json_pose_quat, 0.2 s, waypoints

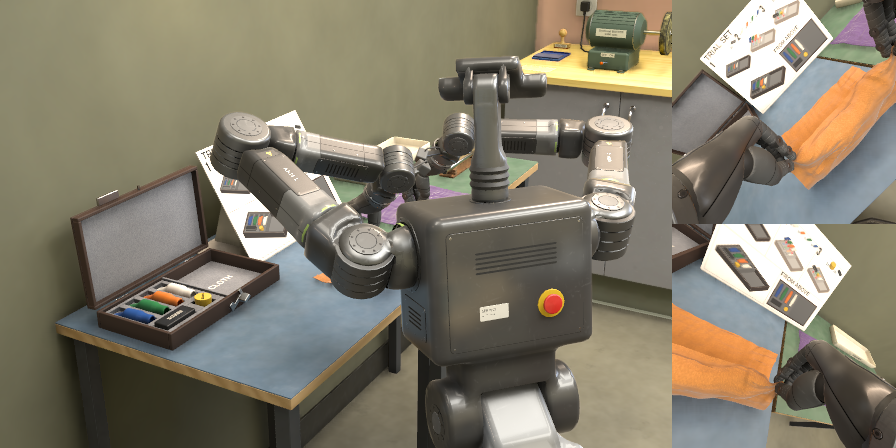R 567 -72 100, 1 0 -100, 88 48 1, 0, tips 15 41 123, 22 52 126, 4 47 126, -12 47 122, -28 49 109. L 408 106 100, 0 0 -100, -88 -48 0, 0, tips 15 -39 124, 25 -49 125, 5 -44 123, -10 -43 56, -22 -42 51. Base. Camera -1264 649 862, 89 -26 -37, -29 -96 -2
{"right": {"position": [0.567, -0.072, 0.100], "rotation": [0.004, 0.510, 0.860, 0.001], "gripper": 0.000, "thumb": [0.015, 0.041, 0.123], "index": [0.022, 0.052, 0.126], "middle": [0.004, 0.047, 0.126], "ring": [-0.012, 0.047, 0.122], "little": [-0.028, 0.049, 0.109]}, "left": {"position": [0.408, 0.106, 0.100], "rotation": [0.001, 0.859, -0.511, -0.001], "gripper": 0.000, "thumb": [0.015, -0.039, 0.124], "index": [0.025, -0.049, 0.125], "middle": [0.005, -0.044, 0.123], "ring": [-0.010, -0.043, 0.056], "little": [-0.022, -0.042, 0.051]}, "base": [0.000, 0.000, 0.000]}

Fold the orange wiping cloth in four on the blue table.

{"right": {"position": [0.609, -0.042, 0.065], "rotation": [0.001, 0.505, 0.863, 0.000], "thumb": [0.020, 0.077, 0.101], "index": [0.019, 0.028, 0.113], "middle": [0.005, 0.036, 0.119], "little": [-0.027, 0.049, 0.109]}, "left": {"position": [0.453, 0.145, 0.066], "rotation": [0.002, 0.858, -0.514, -0.002], "thumb": [0.021, -0.079, 0.101], "index": [0.016, -0.028, 0.114], "middle": [0.004, -0.030, 0.112], "ring": [-0.010, -0.044, 0.056], "little": [-0.021, -0.041, 0.051]}}
